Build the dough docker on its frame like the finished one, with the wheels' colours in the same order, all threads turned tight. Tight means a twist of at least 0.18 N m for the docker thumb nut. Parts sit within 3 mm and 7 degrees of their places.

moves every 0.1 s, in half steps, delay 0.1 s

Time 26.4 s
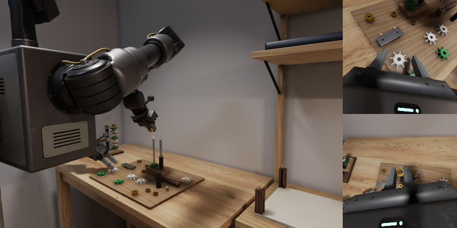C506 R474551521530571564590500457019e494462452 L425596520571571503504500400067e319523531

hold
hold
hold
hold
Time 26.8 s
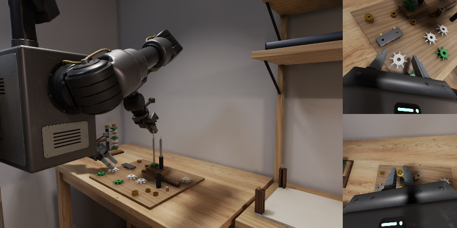C506 R476553522532571563589500454019e493464454 L425596520571571503504500400067e319523531

hold
R501504503
R500508504
R500516504
R499524502
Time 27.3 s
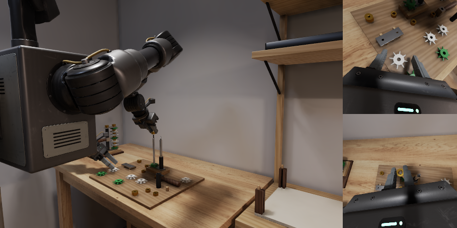C506 R476554523532571563589500454019e493464454 L425596520571571503504500400067e319523531

R500528500
R501532498
R500542500
R500560500
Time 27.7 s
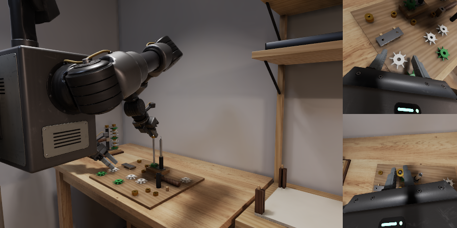C506 R476560523532571563589500454019e493468456 L425596520571571503504500400067e319523531

R500584500
R500602500e510592517
R501610498e511604515
R501604498e519610506
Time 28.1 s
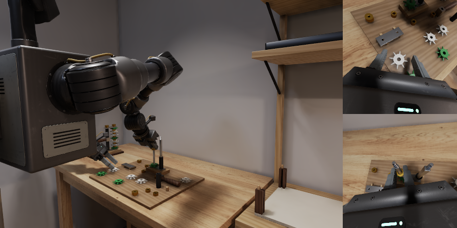C506 R476577523532571563589500454019e493481459 L425596520571571503504500400067e319523531

R501582498e517590500
R501556498500500500510
R498526499
R498510499
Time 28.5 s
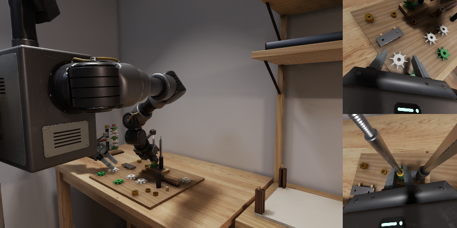C506 R476592523533571563589500454026e496499460 L425596520571571503504500400067e319523531

hold
hold
hold
R495488481500496500500 L499508497
R487480462497492501500 L499518497e506506500
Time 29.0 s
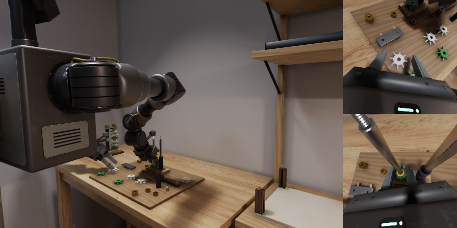C506 R476593523532571563589500454029e496500460 L425596520571571503504500400067e319523531

R485480457495480502500 L499522497
R487488462492470503500 L500518500
R495494465490462503500e568478460 L500512500
R497496464490460503507e579494454 L500508500500500500480
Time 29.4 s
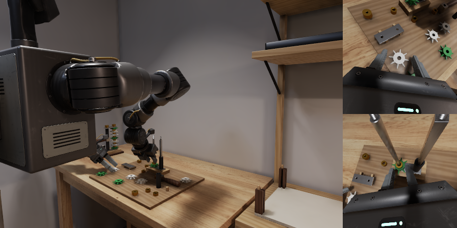C506 R473589516524573564594500465029e502495457 L425600520571571503504500400067e319525531

R500500463488460502500e578500445 L500504500
R502504464488462502500e577510443
R503506465488462502500e571518440 Le500498500
R507508466491462501500
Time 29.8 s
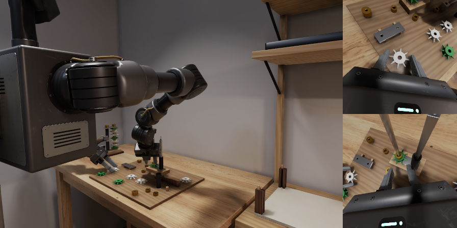C506 R473589509506578562600499491036e516495447 L425601520571571503504500400055e319525531

R512514466489460500500
R514508471491460501500
R518512473490460498500e539508456 Le500502500
R521510474490460498500e539514457 L503496499
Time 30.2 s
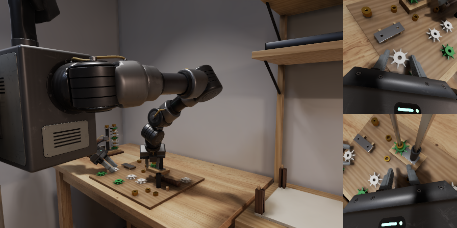C506 R474591502490582556598500518036e527497437 L425601520571571503504500400055e319525531

R523504475491462496500 L507474499
R522498472491462496500 L516448502500502500500
R522492472491462496500 L533422505500510500500
R520492471489460496500 L549408502500522500500
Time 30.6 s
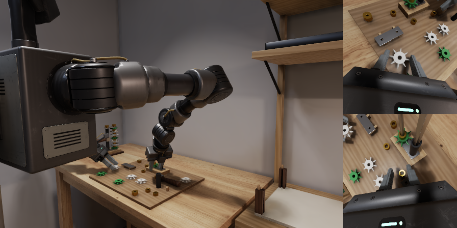C506 R479592497478586547590500543036e533497430 L427596520571570503504500400055e320523532

R521494470491462494500e510484485 L562404501500530500500e554432526
R521500470492462493500e511498483 L566406503499536502500e566428524
R519512475494468493500 L570408502499538502500e573428521
R514522482493476495500 L573410501500538500500
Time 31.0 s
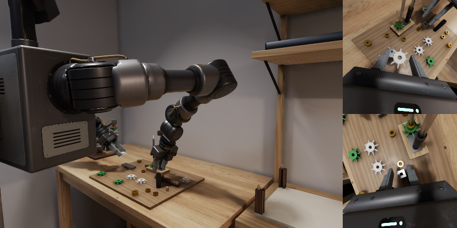C506 R482591491470589534576500566036e535494426 L437578521570570490486500401055e329510536

R504518491496486499500 L577410501500538500500
L577416501500538500500
L581420502500536500500
L584428499500536500500
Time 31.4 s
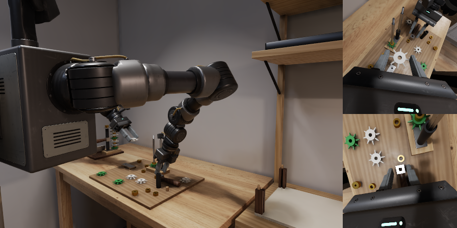C506 R484594489468591528567500574036e535495426 L452560521565571472460500408055e346498539

L591444498500536500500
L590468495501534498500
L571500496501526498500
L543522500500516500500
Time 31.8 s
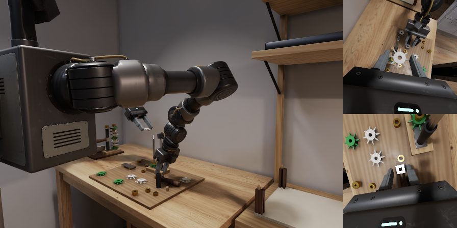C506 R484594488468591529567500574036e535495426 L470549520556571456439500421055e368490535

L517524500500508500500
L506514502
hold
hold
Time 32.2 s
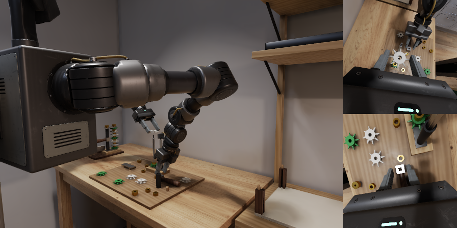C506 R484594489468591528567500574036e535495426 L476553520552571452432500426055e378491533

L501500498
hold
hold
hold
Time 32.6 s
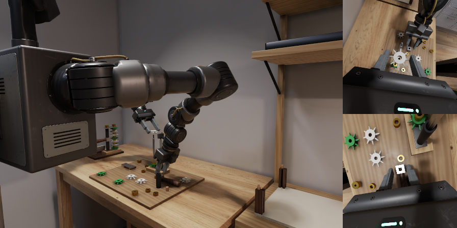C506 R484594489468590529568500574036e535495426 L476553520552571452433500426055e378491533

L499502497
L501506496
L501516496
L501524498
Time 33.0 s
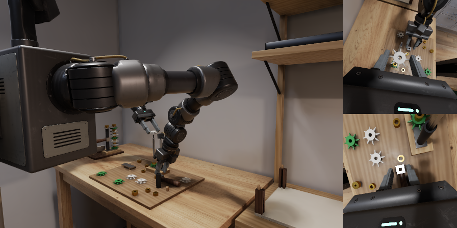C506 R484594489468591529568500574036e535495426 L476554520553570452433500426055e378491533

L499528497
R500500500 L500530500
L500538500
L500550500
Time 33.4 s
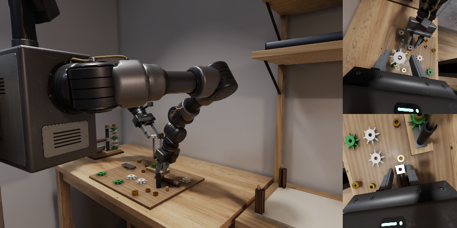C506 R484594489468591529568500574036e535495426 L476559520552570452433500426055e379494533

L500572500
L500592500
L500606500
L500602500
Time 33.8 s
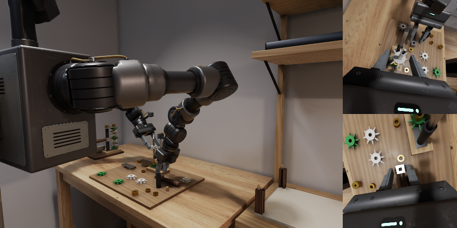C506 R484594489469591529568500574036e535495426 L476575520552570452432500426055e381503532

L500580500
L500554500502500501510
L500526500502500501508
hold
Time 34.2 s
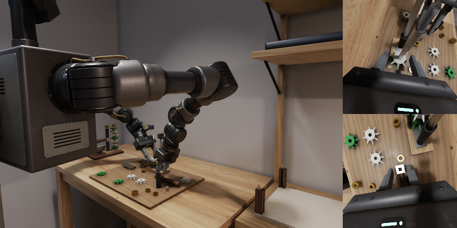C506 R484594489468591529568500574036e535495426 L476589520552571452432500426055e384513530

L500502500
hold
hold
R500512500 L487488512
R500526500 L472476526
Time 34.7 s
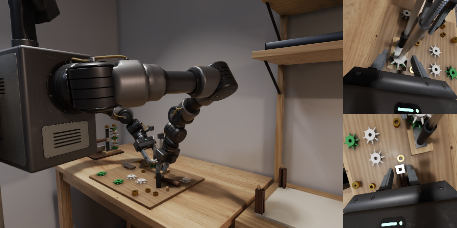C506 R484594489468591529568500574036e535495426 L476590520552571452432500426063e384514529

R500532500 L456470545
R500528500 L449478551498500499469
R500520500 L457510547
R500512500501500498479 L471548534500500500500
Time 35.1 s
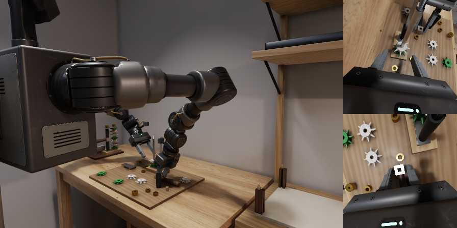C506 R484600488468591528567500574036e535499427 L468585528552571452433500426063e378510532

L485562520
L494550510
L499526502
hold
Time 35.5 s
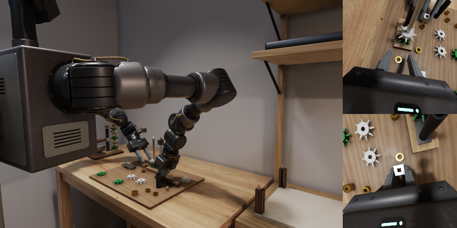C506 R484601489469591529567500574023e535500427 L465596532552571452433500426036e378515531

hold
hold
hold
R500496500
R499474502
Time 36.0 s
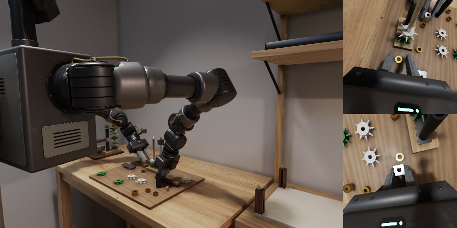C506 R484601489469591529568500574023e535500427 L465596532552571452433500426032e379516531

R499448504
R499418508
R499400513
R499390519500502500500
